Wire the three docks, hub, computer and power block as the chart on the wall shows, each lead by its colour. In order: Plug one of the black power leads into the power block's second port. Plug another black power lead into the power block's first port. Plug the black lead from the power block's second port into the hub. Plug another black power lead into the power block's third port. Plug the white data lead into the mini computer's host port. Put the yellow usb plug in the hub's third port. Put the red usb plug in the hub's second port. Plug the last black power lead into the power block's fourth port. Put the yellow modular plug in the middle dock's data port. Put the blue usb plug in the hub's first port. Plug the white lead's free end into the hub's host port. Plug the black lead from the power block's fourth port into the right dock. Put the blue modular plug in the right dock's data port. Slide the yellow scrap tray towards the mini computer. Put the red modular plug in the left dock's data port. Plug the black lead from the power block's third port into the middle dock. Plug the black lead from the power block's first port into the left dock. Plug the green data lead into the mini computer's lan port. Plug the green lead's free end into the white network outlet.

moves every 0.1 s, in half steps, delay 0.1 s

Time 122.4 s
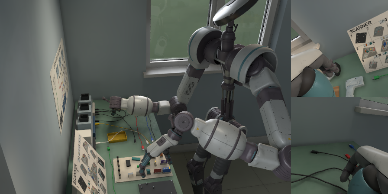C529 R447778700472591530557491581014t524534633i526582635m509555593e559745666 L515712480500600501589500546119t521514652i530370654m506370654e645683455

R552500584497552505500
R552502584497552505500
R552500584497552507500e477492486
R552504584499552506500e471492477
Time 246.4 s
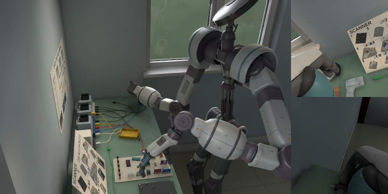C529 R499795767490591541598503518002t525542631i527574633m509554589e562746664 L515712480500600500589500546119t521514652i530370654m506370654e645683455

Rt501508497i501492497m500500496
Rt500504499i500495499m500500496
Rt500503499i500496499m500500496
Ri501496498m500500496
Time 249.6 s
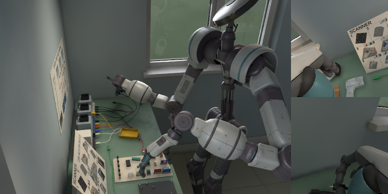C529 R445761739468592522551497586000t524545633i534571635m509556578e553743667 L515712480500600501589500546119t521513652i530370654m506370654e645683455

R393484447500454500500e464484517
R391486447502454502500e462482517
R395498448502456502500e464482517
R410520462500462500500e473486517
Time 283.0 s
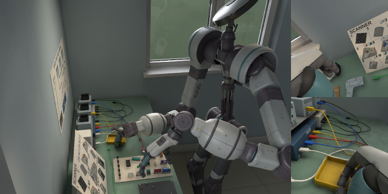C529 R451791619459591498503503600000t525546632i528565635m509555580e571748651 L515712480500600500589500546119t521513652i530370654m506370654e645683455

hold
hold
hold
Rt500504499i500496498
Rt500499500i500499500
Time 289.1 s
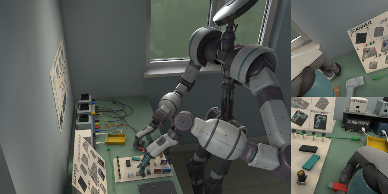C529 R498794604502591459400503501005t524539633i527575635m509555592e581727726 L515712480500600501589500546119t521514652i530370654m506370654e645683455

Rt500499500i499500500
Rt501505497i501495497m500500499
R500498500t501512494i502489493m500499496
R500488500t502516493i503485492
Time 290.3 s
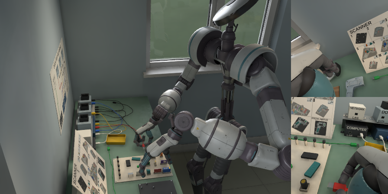C529 R498786604503591459400503501002t524541632i527573635m509554582e579725728 L515712480500600500589500546119t521514652i530370654m506370654e645683455

hold
hold
hold
R494478503500508500500
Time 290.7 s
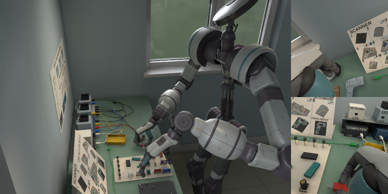C529 R498786604503591459400503501002t524541632i527573635m509555579e579725728 L515712480500600500589500546119t521514652i530370654m506370654e645683455

R485454507500516500500
R468430514500528502500t501507498i502492496m500501500e511516480
R453422521500538502500t501509497i502490495e510526466
R434430528500546502500t501511496i502489494e507536448
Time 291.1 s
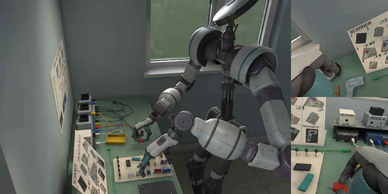C529 R493776607496591459401502515002t524541632i527572635m509556579e581726726 L515712480500600501589500546119t521514652i530370654m506370654e645683455

R419446537502550502500t501513495i502487493e498542435
R408462541502552502500t502514494i503485492e489542427
R404472544502554502500t502516493i503484491e479542420
R400476545505554503500i503484490e468538414
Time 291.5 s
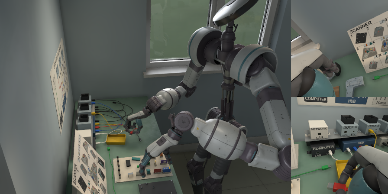C529 R476765615482591462412502547002t524542632i527572635m509556579e581734715 L515712480500600500589500546119t521513652i530370654m506370654e645683455

R402480544505554503500t503517492i504482490e457534412
R400476543505554503500e447528410
R402478542504554501500e439524410
R400476543504554501500e430516409
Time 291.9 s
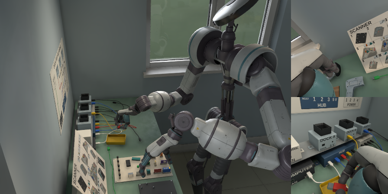C529 R456761624468591473435500576002t524541633i527572636m509556579e573740699 L515712480500600500589500546119t521513652i530370654m506370654e645683455

R400480543504554501500e423508411
R400484541504554501500e416500410
R403496534504552501500e415492412
R416518521504546501500
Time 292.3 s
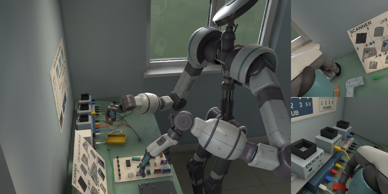C529 R436757634461591487467499595002t524541633i527572636m509556579e558742681 L515712480500600500589500546119t521513652i530370654m506370654e645683455

R432536508504536501500
R455544500504526501500
R471536495502516502500
R485522497502508502500
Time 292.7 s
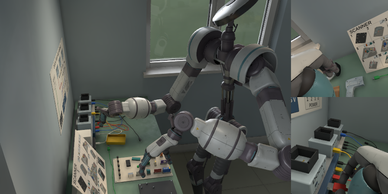C529 R423764636459591498490498599002t524541633i527572636m509556579e547740666 L514712480500600500589500546119t521514652i530370654m506370654e645683455

Rt502516493i503484490
Rt502512496i503487493m500500499
Rt501507498i502491495
R498500500
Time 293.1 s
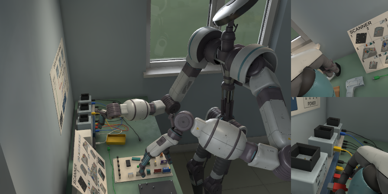C529 R422766636458591500492497600002t524541633i527572636m509556578e545740664 L515712480500600500589500546119t521513652i530370654m506370654e645683455

R487498496500504498500
R477496494500506498500
R475496495t501509497i501490495
R481500497500502500500t501508497i501491495m500500501
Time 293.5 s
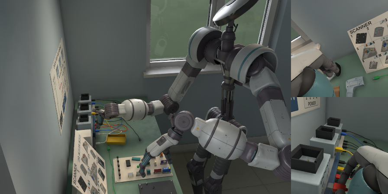C529 R419765635459591500495497600002t524541633i527572636m509556578e543739662 L515712480500600500589500546119t521514652i530370654m506370654e645683455

R487502498i502491495
R489500498
R491498498
R491498498
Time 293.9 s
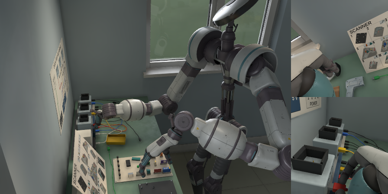C529 R416766635459591501495497600002t524541633i527572636m509556579e540738660 L515712480500600500589500546119t521514652i530370654m506370654e645683455

Ri502490494
Rt502510496i502488493
Rt502512495i502487492
Rt503514494i503485491
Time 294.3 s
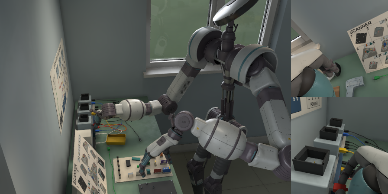C529 R416765634459591501495497600002t524541633i527572636m509556579e539738659 L515712480500600500589500546119t521514652i530370654m506370654e645683455

R498502498t503516493i504483490
R491502498t503517492i504482489e488494502
R483500495
R478500492
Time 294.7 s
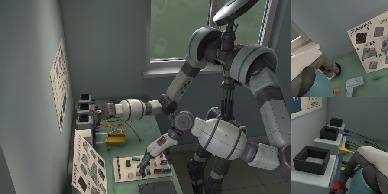C529 R415765634459591501495497600002t524541633i527572636m509556579e539737660 L515712480500600500589500546119t521514652i530370654m506370654e645683455

R478500492
R480500493
hold
hold
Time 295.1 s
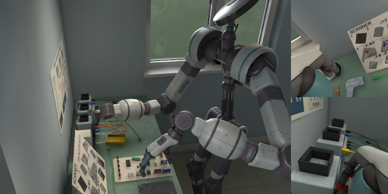C529 R413765634459591501495497600002t521542633i527573636m509556579e537736659 L515712480500600500589500546119t521514652i530370654m506370654e645683455

hold
hold
R498500498t505512495i503486492
R502500500t502504499i501495498
R502500500t500499500i500501500
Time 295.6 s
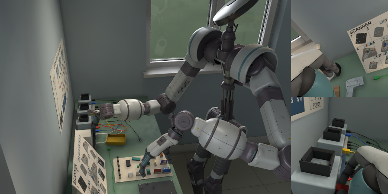C529 R412765634459591501495497600002t521542633i527573636m509556579e537736659 L515712480500600500589500546119t521514652i530370654m506370654e645683455

R502500500
R513498502500498500500t500499500i500501500
R525500506500496500500t500499500i500501500
R534504508500494500500t500497500i500502500
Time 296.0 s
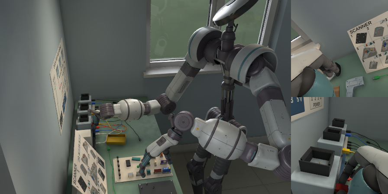C529 R413765634459591500494497600004t521541633i527575636m509556579e538737659 L515712480500600501589500546119t521514652i530370654m506370654e645683455

R532508508500492500500t499496499i499503499
R519506505t500497499m500500501
Rt502500500m500499507
hold
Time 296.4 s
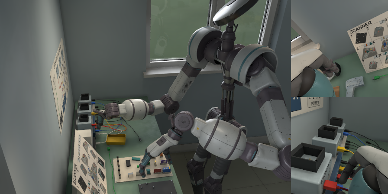C529 R419766635459591499490497599009t521537632i526577636m509556579e544739664 L515712480500600501589500546119t521514652i530370654m506370654e645683455

Rt502502501m500500507
Ri500498500m499499509
Rt501504501i501495500
R498500500t501504500
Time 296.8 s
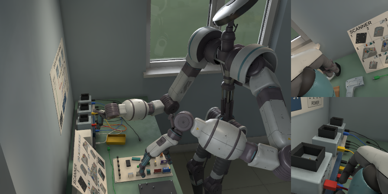C529 R419766635459591499490497599007t523539633i526577635m509555589e543739663 L515712480500600501589500546119t521514652i530370654m506370654e645683455

Rt501504500i501495500
R498500498500500498500t500503500i500495500
Rt500503500i500495500
Rt500503500i500495500
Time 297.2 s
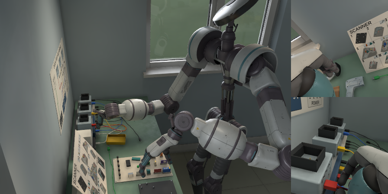C529 R419766635459591498490497599000t524543633i527571636m508554593e543739663 L515712480500600501589500546119t521514652i530370654m506370654e645683455

R498500500t500504500i500499500
R493500497t500500499i500498499
R491500496t501507496i501492495m500500498
R489498494t503513493i503485491m501499496
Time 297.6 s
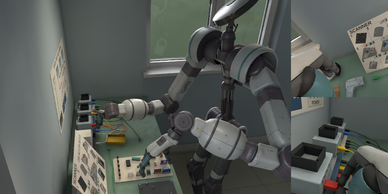C529 R419766635460591498490497599000t523545634i527570637m508554593e543739663 L515712480500600500589500546119t521514652i530370654m506370654e645683455

R489498494t504517491i504482489
R486498492m500500496
R484498491t504514493m500500496
R482498489m500500496
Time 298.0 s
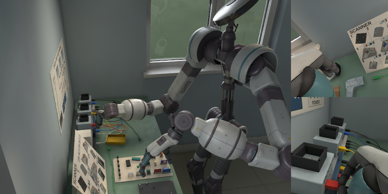C529 R418766635460591499491497600000t523549631i527568635m509553589e542739662 L515712480500600500589500546119t521514652i530370654m506370654e645683455

Rm500500496
Rm500500496
hold
Ri504482490m500500497
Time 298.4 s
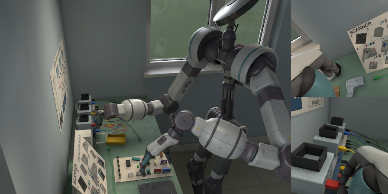C529 R418766635459591499491498600000t523549631i527568635m509553583e542739661 L515711480500600500589500546119t521514652i530370654m506370654e645683455

R484498493t504513493i504483490m500501498
R493500497500498500500t503507496i502489493m500500501e495498507
R502500502500500498500t502496501i500502498m500500508e500500510
R504502501t502488503i499510500
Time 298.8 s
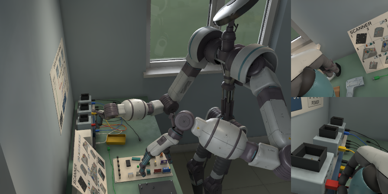C529 R418766635459591498491498600000t523549631i527568635m509554582e542739662 L515711480500600500589500546119t521514652i530370654m506370654e645683455

R506498501t501487503i499512500m500501508
R521490502500496500500t501487503i499511501m500501506
R540478507500492500500t500495500i499504500
R555460512500480500500t500500499
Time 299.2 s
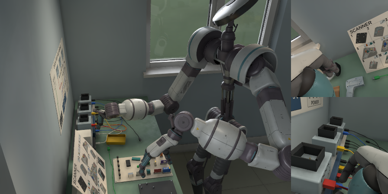C529 R421765635459591498490498599012t524535634i526581635m509554592e543739663 L515712480500600501589500546119t521514652i530370654m506370654e645683455

R563448513498466500500t500502499i500498500
R571460511498454498500e564506604
R581484508498448498500i500499500e574500617
R583504507498446498500e583492621
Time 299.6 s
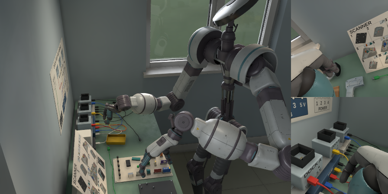C529 R435757637462591488466498594010t524536633i526580635m509554593e554742678 L515712480500600501589500546119t521514652i530370654m506370654e645683455

R584516505498446498500e587484620
R584520505496444499500e582472623
R586524503496444499500e578462624
R584522503496446499500e569450623
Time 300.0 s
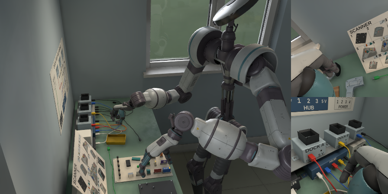C529 R452761637470592474433499574010t524537633i526580635m509554593e571739702 L515712480500600501589500546119t521514652i530370654m506370654e645683455

R584520503496446499500e559438621
R584522505496446499500e549426621
R586528503498444498500
R580528502496444499500
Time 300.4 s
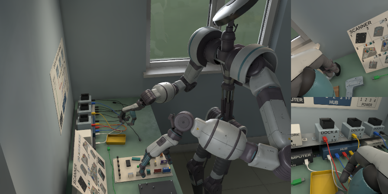C529 R470765637482592464411500545010t524537633i526580635m509554593e583727726 L515712480500600501589499546119t521514652i530370654m506370654e645683455

R578538502497446496500
R569550501497446496500e486408588
R559564501497448496500e465412576
R541570503495454497500
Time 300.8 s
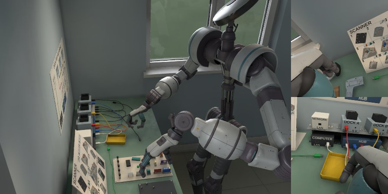C529 R486774636498592460400502508010t524537633i526580635m509554593e585710745 L515712480500600501589500546119t521514652i530370654m506370654e645683455

R529570503497462496500
R516554501498472498500
R511540502498482498500
R507522503500490498500
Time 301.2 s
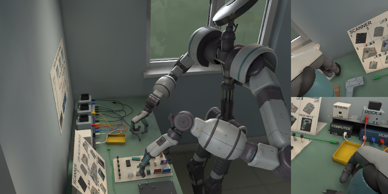C529 R492786636509591460401503484010t524537633i526580635m509554593e576700752 L514712480500600500589500546119t521514652i530370654m506370654e645683455

R502508502
hold
hold
hold
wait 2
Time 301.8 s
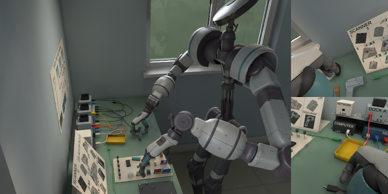C529 R492788637511591460402504481010t524537633i526580635m509554593e573698753 L515712480500600501589500546119t521514652i530370654m506370654e645683455

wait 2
R497502494498498502500
R494508489498496502500
R495514483500494500500
R496518480500494500500
R499520482
